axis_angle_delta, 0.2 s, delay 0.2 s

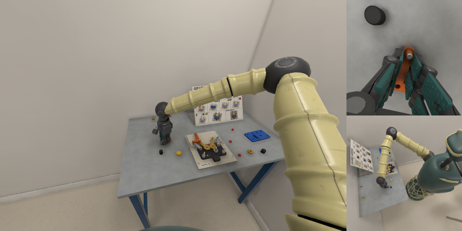R 656 75 24, 0 0 -100, 82 57 0, 15. Base. Camera 139 3 576, 82 3 -57, 4 -100 0

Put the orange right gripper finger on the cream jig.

position: 0.7 -3.8 3.9; rotation: 0.00 -0.01 -1.00 13.7; gripper: 0.0
base: 0.0 0.0 0.0
